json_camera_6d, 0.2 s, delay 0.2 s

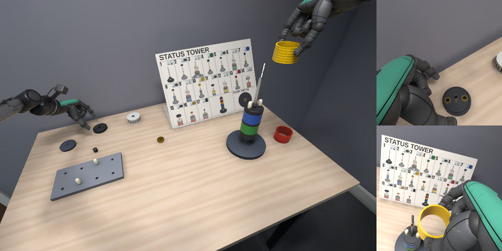R 246 -194 429, -36 75 55, -17 -64 75, 35, tips 15 12 124, 15 80 126, 6 45 64, -10 41 58, -22 41 52. L -406 -23 730, 43 63 64, 17 64 -75, 48, tips 15 -4 125, 15 -90 126, 7 -43 74, -10 -40 66, -21 -39 59. Base. Head 16 31. Camera 1256, -5 -75 -66
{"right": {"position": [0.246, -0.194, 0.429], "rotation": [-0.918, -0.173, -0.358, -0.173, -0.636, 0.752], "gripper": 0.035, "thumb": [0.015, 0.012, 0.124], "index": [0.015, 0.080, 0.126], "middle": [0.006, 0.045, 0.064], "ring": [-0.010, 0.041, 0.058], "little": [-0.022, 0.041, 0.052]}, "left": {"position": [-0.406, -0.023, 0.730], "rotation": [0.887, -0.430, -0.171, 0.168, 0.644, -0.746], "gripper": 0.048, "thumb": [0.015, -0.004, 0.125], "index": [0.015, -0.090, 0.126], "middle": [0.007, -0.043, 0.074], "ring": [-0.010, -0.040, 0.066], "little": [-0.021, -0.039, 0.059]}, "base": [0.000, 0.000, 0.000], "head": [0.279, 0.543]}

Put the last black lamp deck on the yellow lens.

{"right": {"position": [0.246, -0.199, 0.437], "rotation": [-0.920, -0.170, -0.352, -0.167, -0.644, 0.747], "gripper": 0.020, "thumb": [0.015, 0.020, 0.123], "index": [0.016, 0.072, 0.125], "middle": [0.006, 0.045, 0.064], "ring": [-0.010, 0.041, 0.058], "little": [-0.022, 0.041, 0.052]}, "left": {"position": [-0.406, -0.023, 0.729], "rotation": [0.886, -0.430, -0.172, 0.167, 0.645, -0.746], "gripper": 0.048, "thumb": [0.015, -0.004, 0.125], "index": [0.015, -0.090, 0.126], "middle": [0.007, -0.043, 0.074], "ring": [-0.010, -0.040, 0.065], "little": [-0.021, -0.040, 0.059]}, "base": [0.000, 0.000, 0.000], "head": [0.279, 0.543]}
